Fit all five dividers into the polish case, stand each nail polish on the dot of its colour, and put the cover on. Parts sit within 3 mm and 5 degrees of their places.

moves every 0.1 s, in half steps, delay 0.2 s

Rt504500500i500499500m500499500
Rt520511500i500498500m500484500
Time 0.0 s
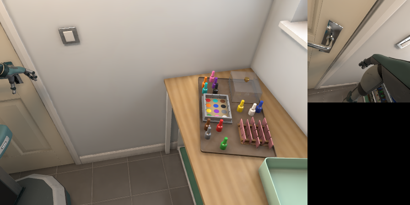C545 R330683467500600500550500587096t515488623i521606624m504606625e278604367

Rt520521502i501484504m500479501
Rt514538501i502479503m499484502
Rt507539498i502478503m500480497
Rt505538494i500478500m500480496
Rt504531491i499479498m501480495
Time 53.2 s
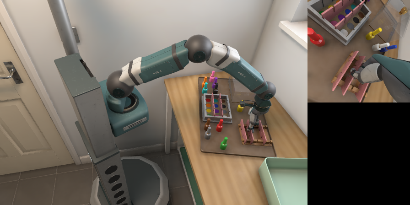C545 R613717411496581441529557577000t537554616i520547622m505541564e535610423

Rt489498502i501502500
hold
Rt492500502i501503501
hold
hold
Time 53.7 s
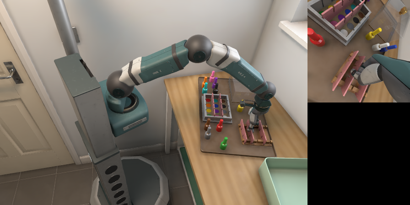C545 R613717411496581441530557577000t536553616i521547621m505541564e535610423

R500482500
R500464500500498500500
R499456502498490500500
R496458509499482502500
R492460518497472503500
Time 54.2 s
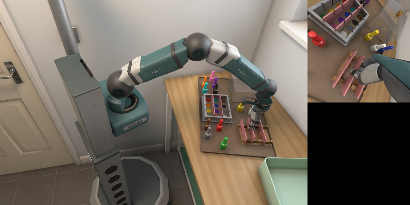C545 R613711411498581441527557577000t537554617i521548621m505541564e533607423

R486462528497466505500
R478466536497462505500
R473472542497462505500
R470478547497462505500
R467482551497462503500
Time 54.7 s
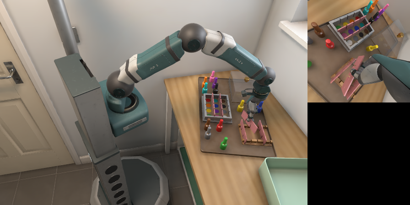C545 R609702419513579440501560580000t537554617i521548621m505541564e528599427

R464486554497462503500
R462490555497462505500
R460494555497462505500
R460496555497462505500
R460498555497462503500
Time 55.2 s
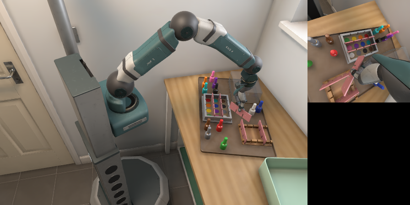C545 R600699433531578446472562573000t537554617i521548621m505541564e521592433

R462500555497462503500
R462502553497462503500
R463504550497462505500
R465504548497462505500
R466506546499462504500
